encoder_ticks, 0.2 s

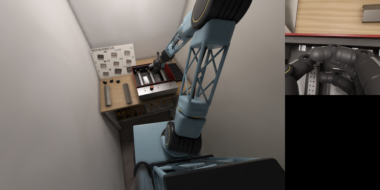R joints 17 33 10 113 51 16 28, 773 -25 94, 43 24 -87, 14 -97 -20, 19, tips 0 -41 177, 30 -23 134, 0 1 172, -30 -16 151. Torso joints 497. Base. Camera 8 195 795, 53 -7 -84, -13 -99 0
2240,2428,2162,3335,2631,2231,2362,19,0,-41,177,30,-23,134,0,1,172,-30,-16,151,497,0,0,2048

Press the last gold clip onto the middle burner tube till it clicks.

2232,2432,2157,3336,2627,2220,2363,18,0,-40,174,30,-24,134,0,2,172,-30,-16,152,497,0,0,2048
